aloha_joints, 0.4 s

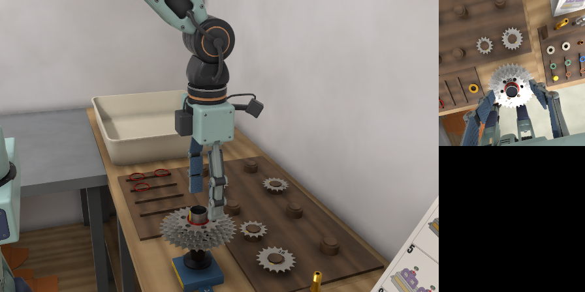R joints 54 22 41 120 -21 45 -2, 412 -134 179, 1 0 -100, 1 -100 0, 86. Torso joints 435. Base. Camera 171 -753 574, 36 84 -41, 93 -38 3
[0.949, 0.386, 0.711, 2.090, -0.359, 0.780, -0.029, 0.62, 0.435, 0.000, 0.000, 0.000]

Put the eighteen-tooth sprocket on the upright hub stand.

[0.849, 0.621, 0.688, 1.808, -0.496, 0.893, -0.110, 0.62, 0.436, 0.000, 0.000, 0.000]
